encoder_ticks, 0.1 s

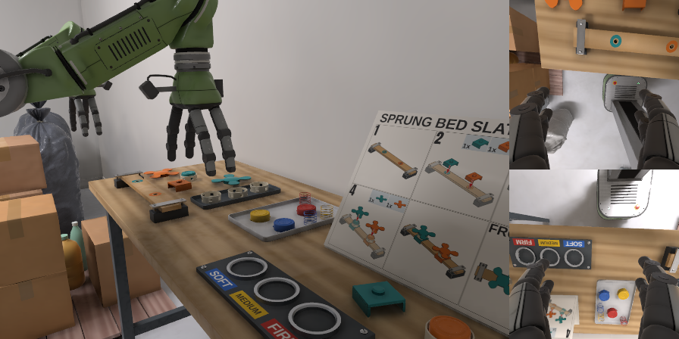R joints 14 -39 70 86 108 162 4, 373 -268 206, 0 0 -100, 0 100 0, 126, tips 18 -74 147, 18 74 147, -18 74 147, -18 -74 147. L joints 32 -41 70 88 107 163 165, 328 352 206, 0 0 -100, 0 -100 0, 126, tips 18 74 147, 18 -74 147, -18 -74 147, -18 74 147. Torso joints 817. Base. Camera 66 -866 347, 56 79 -24, 81 -58 -3
2202,1605,2849,3028,3272,3891,2094,126,18,-74,147,18,74,147,-18,74,147,-18,-74,147,2412,1583,2847,3053,3266,3898,3926,126,18,74,147,18,-74,147,-18,-74,147,-18,74,147,817,0,0,2048

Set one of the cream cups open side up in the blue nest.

2201,1606,2848,3027,3271,3891,2095,126,18,-74,147,18,74,147,-18,74,147,-18,-74,147,2413,1585,2845,3052,3267,3897,3926,126,18,74,147,18,-74,147,-18,-74,147,-18,74,147,817,2,2,2050
